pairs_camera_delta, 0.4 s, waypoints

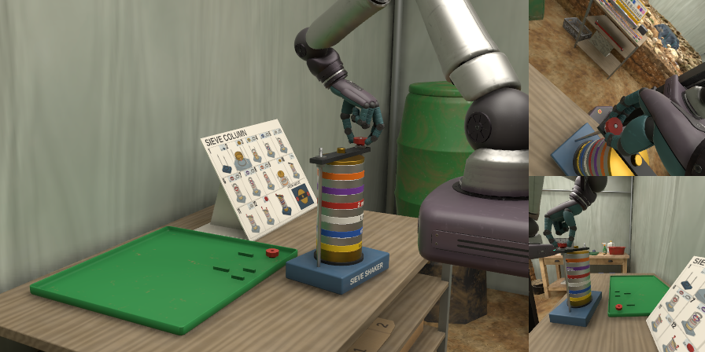R 217 -86 1453, 0 97 23, 94 8 -34, 23, tips 17 27 124, 24 65 125, 5 66 125, -10 43 56, -22 41 51. Base. Camera 551, 0 -97 -23

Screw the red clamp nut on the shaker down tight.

position x=-2 y=+1 z=-1 rotation rx=+0.0 ry=-34.0 rz=-7.9 grip=+12 thumb thumb_x=-1 thumb_y=-7 thumb_z=+0 index index_x=-1 index_y=+7 index_z=+0 middle middle_x=+0 middle_y=+6 middle_z=+0 ring ring_x=+0 ring_y=+0 ring_z=+2 little little_x=+0 little_y=-1 little_z=+1 | base forward=+0 left=+0 turn_left=+0.0
